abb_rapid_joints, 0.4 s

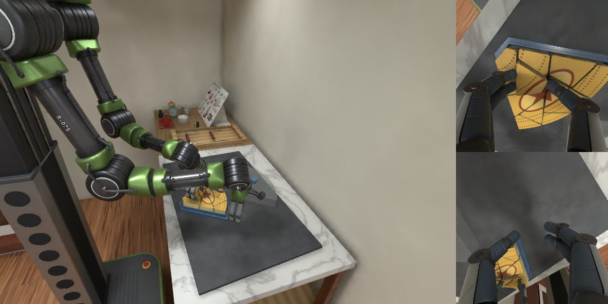R joints 15 11 88 37 -83 113, 561 -282 993, 0 0 -100, -61 -79 0, 39, tips 0 -28 146, 12 28 147, -12 27 147. L joints -47 15 76 -39 -92 -89, 450 -79 950, -2 0 -100, 71 71 -1, 47, tips 0 32 145, 12 -32 147, -12 -32 147. Torso joints 822. Base. Camera 323 -819 1585, 28 82 -50, 95 -31 4
T_ROB_R: MoveAbsJ [14.8,10.8,88.1,36.5,-82.7,113.1], vmax, fine, tool0;
T_ROB_R: g_MoveTo 38.6;
T_ROB_R: Set_thumb [0.0,-28.3,145.8];
T_ROB_R: Set_index [11.5,27.5,146.9];
T_ROB_R: Set_middle [-11.5,27.2,146.5];
T_ROB_L: MoveAbsJ [-47.2,14.6,75.7,-39.2,-92.0,-88.8], vmax, fine, tool0;
T_ROB_L: g_MoveTo 46.7;
T_ROB_L: Set_thumb [0.0,32.0,144.9];
T_ROB_L: Set_index [11.5,-31.5,146.7];
T_ROB_L: Set_middle [-11.5,-32.1,146.7];
Set_torso [822.3];
Set_base [0.0,0.0,0.0];

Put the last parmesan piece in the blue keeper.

T_ROB_R: MoveAbsJ [13.1,11.5,87.0,36.0,-81.3,114.7], vmax, fine, tool0;
T_ROB_R: g_MoveTo 52.0;
T_ROB_R: Set_thumb [0.0,-35.3,145.8];
T_ROB_R: Set_index [11.5,33.5,146.9];
T_ROB_R: Set_middle [-11.5,34.2,146.5];
T_ROB_L: MoveAbsJ [-47.2,14.6,75.5,-39.2,-91.9,-88.6], vmax, fine, tool0;
T_ROB_L: g_MoveTo 50.5;
T_ROB_L: Set_thumb [0.0,34.9,144.9];
T_ROB_L: Set_index [11.5,-33.8,146.7];
T_ROB_L: Set_middle [-11.5,-34.8,146.7];
Set_base [0.0,-0.1,0.0];
